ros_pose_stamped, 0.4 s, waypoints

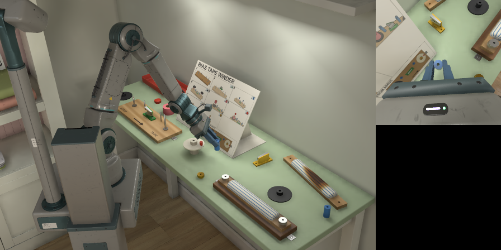R 258 -430 85, -13 -62 -78, -98 21 0, 21. Base. Camera -1304 -386 1141, 85 4 -53, 0 -100 -6
pose: {position: {x: 0.2580, y: -0.4301, z: 0.0850}, orientation: {x: 0.591, y: -0.734, z: 0.210, w: 0.259}}
gripper: {position: 0.0205}
base: {forward: 0.0000, left: 0.0000, turn_left: 0.000}

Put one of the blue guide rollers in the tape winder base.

pose: {position: {x: 0.3848, y: -0.3504, z: 0.1236}, orientation: {x: 0.708, y: -0.619, z: 0.257, w: 0.225}}
gripper: {position: 0.0111}
